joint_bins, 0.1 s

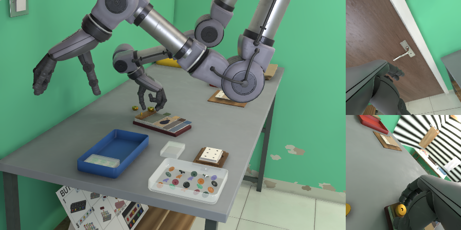R joints 17 6 53 -3 -107 167, 349 -372 50, 0 0 -100, -98 -18 0, 33, tips 15 22 124, 23 71 125, 5 71 125, -11 40 66, -27 38 60. L joints 11 5 116 4 -89 2, 506 290 317, 0 0 -100, -100 0 0, 96, tips 15 12 123, 26 -105 124, 5 -106 125, -16 -106 122, -40 -102 103. Torso joints 742. Base. Camera 297 1235 626, -2 -94 -35, -100 -1 6

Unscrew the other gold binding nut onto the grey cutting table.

128 128 128 128 128 128 68 128 128 128 128 127 128 128 127 128 128 128 128 128 128 128 128 128 128 128 128 128 255 128 128 128 128 128 128 128 128 128 128 128 128 128 128 128 128 128 128 128
